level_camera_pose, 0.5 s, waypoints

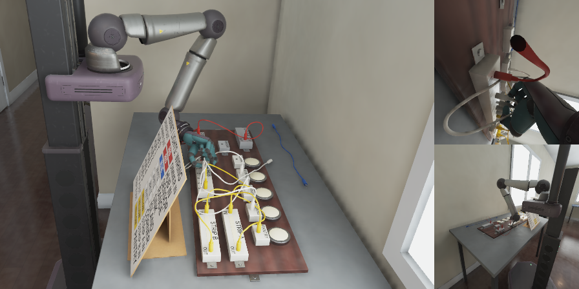R -4 650 1081, 11 51 -85, 99 -5 10, 0, tips 17 35 106, 19 56 108, 6 45 64, -10 42 57, -22 42 52. Base. Camera 1510, 3 46 89, 100 -6 0
R499663520511551415599495510000t500500500i500500500m500500500r500500500l500500500 B500500500

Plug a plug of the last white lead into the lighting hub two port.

R499664520511551415599495510001t504524485i505478484m500501500r500501499
